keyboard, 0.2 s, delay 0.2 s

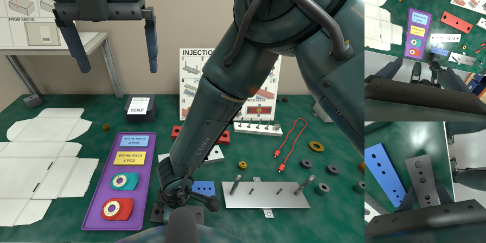R -12 512 176, 1 100 1, -7 1 -100, 50. L -111 132 289, 0 100 0, 100 0 0, 110. Base. Head 0 43. Camera 526, 0 68 73, 100 0 0

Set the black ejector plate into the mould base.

R> d10 r53 w4 q1 x10
